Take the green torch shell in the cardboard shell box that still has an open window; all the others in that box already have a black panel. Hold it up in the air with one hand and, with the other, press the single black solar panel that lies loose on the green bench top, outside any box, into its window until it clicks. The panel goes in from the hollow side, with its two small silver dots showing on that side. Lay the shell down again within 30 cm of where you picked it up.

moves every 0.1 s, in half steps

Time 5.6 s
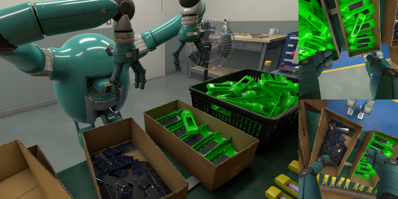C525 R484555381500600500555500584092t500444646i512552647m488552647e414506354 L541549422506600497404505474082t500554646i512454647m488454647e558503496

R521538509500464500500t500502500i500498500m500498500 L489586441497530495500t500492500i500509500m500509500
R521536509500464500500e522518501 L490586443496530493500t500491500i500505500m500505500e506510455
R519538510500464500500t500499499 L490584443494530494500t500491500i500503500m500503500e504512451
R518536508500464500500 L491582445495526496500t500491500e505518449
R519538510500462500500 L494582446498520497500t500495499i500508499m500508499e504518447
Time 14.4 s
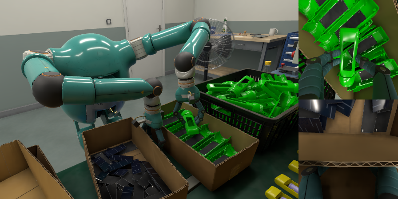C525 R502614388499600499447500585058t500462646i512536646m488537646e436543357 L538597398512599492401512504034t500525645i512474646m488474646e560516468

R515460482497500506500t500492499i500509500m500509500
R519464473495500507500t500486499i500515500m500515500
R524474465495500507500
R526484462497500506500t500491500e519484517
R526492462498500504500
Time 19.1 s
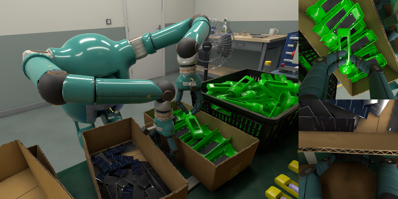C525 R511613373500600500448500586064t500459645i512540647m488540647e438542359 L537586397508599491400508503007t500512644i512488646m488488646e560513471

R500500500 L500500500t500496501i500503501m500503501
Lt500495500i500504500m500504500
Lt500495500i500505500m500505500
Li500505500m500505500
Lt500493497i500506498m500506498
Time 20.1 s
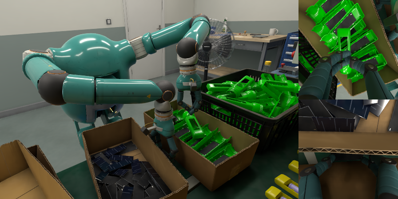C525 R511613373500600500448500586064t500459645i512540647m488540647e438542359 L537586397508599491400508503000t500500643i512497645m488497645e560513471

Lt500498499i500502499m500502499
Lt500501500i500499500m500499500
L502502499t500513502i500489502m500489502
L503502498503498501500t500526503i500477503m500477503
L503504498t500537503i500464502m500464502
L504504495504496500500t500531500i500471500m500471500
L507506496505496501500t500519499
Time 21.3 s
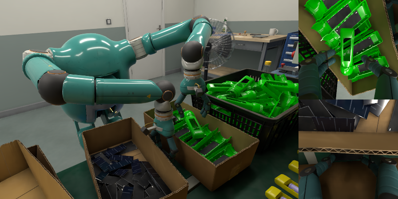C525 R511613373500600500448500586064t500459645i512540647m488540647e438542359 L540588396507600499400507498064t500541645i512460647m488460647e559514466

L507506496504496500500
L505504497504498500500t500499500
L502504496503498501500
hold
L502500499
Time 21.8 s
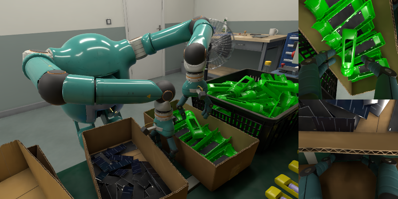C525 R511613373500600500448500586064t500459645i512540647m488540647e438542359 L541589395506600503400506495062t500540645i512461647m488461647e558515464

hold
hold
L500504500
L500512500
L501520502502502499500
L501526502t500496500i500504499m500504499
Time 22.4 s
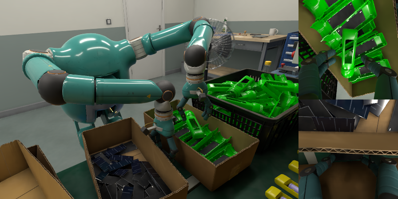C525 R511613373500600500448500586064t500459645i512540647m488540647e438542359 L542592395507600503400507495062t500540645i512461647m488461647e559516464

L502530499t500492499i500506499m500506499
L503532501499500498500t500497500i500503500m500503500
L503528501t500490499i500508499m500508499
L501522502t500501500i500500501m500500501
L501516502i500499500m500499500
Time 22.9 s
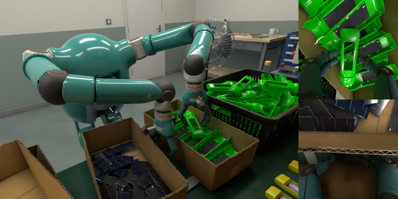C525 R511613373500600500448500586064t500459645i512540647m488540647e438542359 L542599395508600503400508496046t500531645i512468646m488468646e559519462

L501510502t500505501
hold
hold
Lt500496500i500504500m500504500
Lt500495500i500505500m500505500
Lt500495500
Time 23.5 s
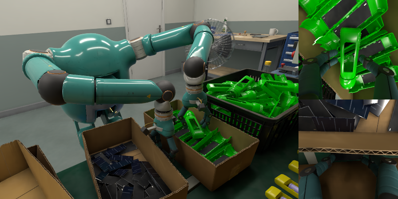C525 R511613373500600500448500586064t500459645i512540647m488540647e438542359 L542600395508600503400508496049t500534646i512467647m488467647e559520462

Lt500495500i500505500m500505500
Lt500495500i500505500m500505500
Lt500495500i500505500m500505500
Lt500499500i500505500m500505500
Lt500493498i500505499m500504499
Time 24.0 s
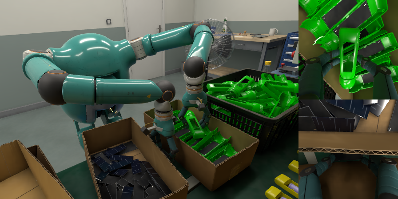C525 R511613373500600500448500586064t500459645i512540647m488540647e438542359 L542600395508600503400508496040t500529646i512472647m488472647e559520462

Lt500480493i500514496m500514496
Lt500468486i500522492m500522492
Lt500467485i500525491m500525491
Lt500467486i500526491
Lt500468486m500526491
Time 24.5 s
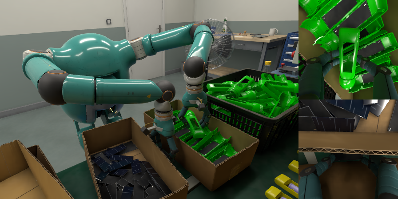C525 R511613373500600500448500586064t500459645i512540647m488540647e438542359 L542600395508600503400508496036t500527645i512473646m488473646e559520462

hold
hold
R500498500 L500492500
R500492500 L500482500
R500484500 L499464498e496480505
R500476500 L499452498499500503500e496476509
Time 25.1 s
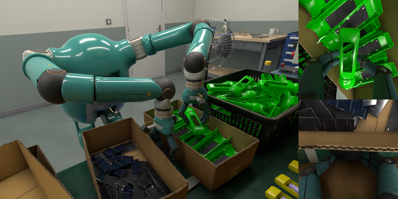C525 R511610373500600500448500586064t500459645i512540647m488540647e438542359 L542595395507600503400508496036t500527645i512473646m488473646e559518463

R500464500 L496442498498500508500e499478519
R500450500 L494440497496498516500e501482522
R500436500 L491442496493496525500
R499424498502500499500 L487444494492496530500
R494422497503500494500 L486448492489494534500
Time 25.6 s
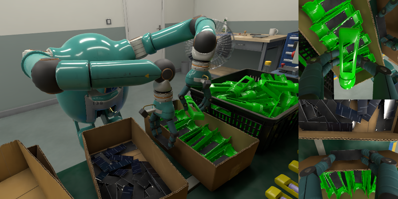C525 R511594373501600500448500585064t500459645i512540647m488540647e437534359 L539579394487599497401487493036t500527645i512473646m488473646e560514469

R487422498506500487500 L484448493489494534500
R479424496512502481500e444470467 L484450493489494534500
R474428494516502475500e430474462 L484450493489494537500
R473432493518500471500 L486450492489494537500
R471432494520500470500 L484450493490494536500
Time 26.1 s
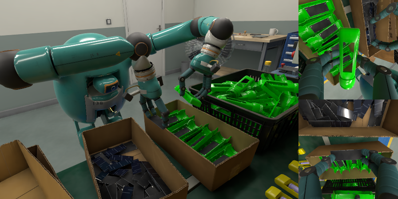C525 R505574372523597512449501586064t500459645i512540647m488540647e421527350 L534565392456589487411455491036t500527645i512473646m488473646e562515475

R470432492520502470500 L484452493490494536500
R470432492519502468500 L483452491488494535500
R471432494519500468500 L483454491488494535500
R469434495520500470500e419504484 L484458493490494536500
R470434492520500470500 L484466493490494536500
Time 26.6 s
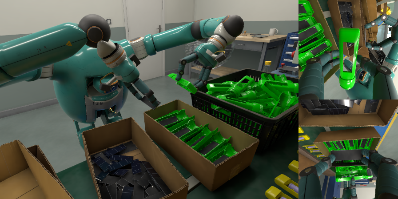C525 R497555370550582527450501587064t500459645i512540647m488540647e399528344 L529552389431568476432428491036t500527645i512473646m488473646e563519478

R470432492520500467500 L484474493489494537500e505514513
R471434494520502467500 L483480491488494535500
R471434494520502470500 L483482491488494535500
R474434494520500470500 L483484494489494537500
R476436495519500468500 L483486494489494537500
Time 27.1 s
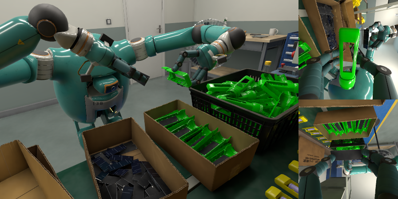C525 R490536369571558539452501588064t500459645i512540647m488540647e381532343 L524546387414539466460409497036t500527645i512473646m488473646e565524482

R487446501516500472500e458512503 L482486492490496536500
R500456507514500476500 L482486492490496536500
R520470514512500481500 L482486492489494537500
R533482520512500484500 L482486492489494537500
R538488522508500486500 L482486492488494535500
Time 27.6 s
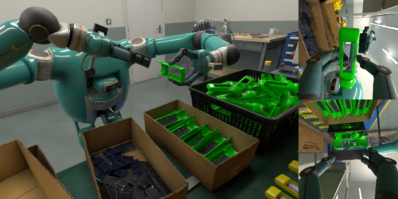C525 R494527372581539544452500588064t500459645i512540647m488540647e378535343 L519541385409506460492400505036t500527645i512473646m488473646e566532484

R534492519506500490500 L481486490489494534500
R527496515503500494500 L479486491490494536500
R517498509502502496500 L480486493490494536500e502532499
R507500505 L482488492490494531500t500469487i500526490m500526490
L484488493491496528500
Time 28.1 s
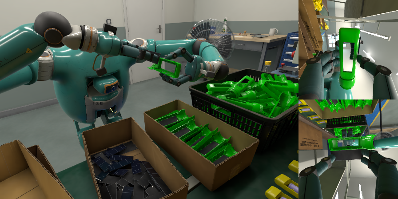C525 R499526375583534544453500588064t500459645i512540647m488540647e383537343 L514537383414474456522403513036t500527645i512473646m488474646e567541484

L488492495493498520500
L494496497495498512500
R500500500 L497496499499498505500
L498500501
hold
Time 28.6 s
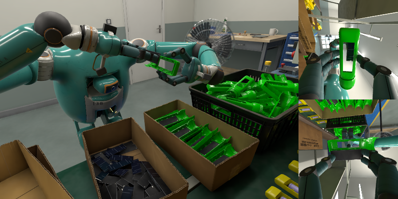C525 R499526375583534544453500588064t500459645i512540647m488540647e383537343 L513536382417466455530406516036t500527645i512473646m488474646e567545483

hold
hold
R504506502
R509512508e504500500
R517520513502500499500e509502499
R523524517
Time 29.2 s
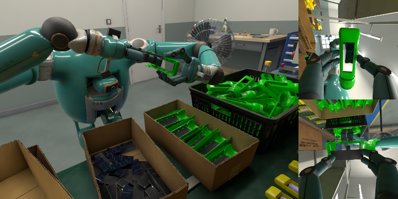C525 R502529377583534545453499588064t500459645i512540647m488540647e384537343 L513536382417466455530406516036t500527645i512473646m488474646e567545483

R525524516503500501500
R525518516
R526514513500502500500
R524512514
R521510513
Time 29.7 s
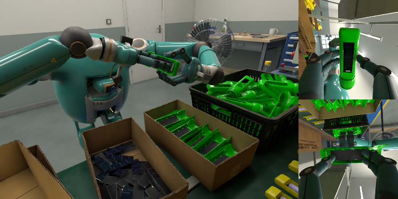C525 R508533381583534544453499588064t500459645i512540647m488540647e390539342 L513536382417466455530406516036t500527645i512473646m488474646e567545483

R518508511
R514506508
R510504506
R507504505
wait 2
R507504505
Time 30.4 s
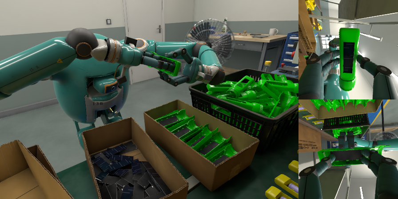C525 R510534382583534544453499588064t500459645i512540646m488540647e392539342 L514536383417466455529406516036t500527645i512474646m488474646e567545484

R511506507
R515506510
R516508512e514496501
R516508512e514496501
R516508512e514498501 Lt500468486i500525491m500524492
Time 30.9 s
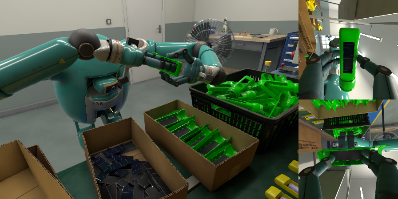C525 R512534382583534544454499589064t500459645i512540646m488540646e394539342 L515537383417467455529406516036t500527645i512474646m488474645e567545484

hold
hold
hold
R504504507
R499502503
R493498500
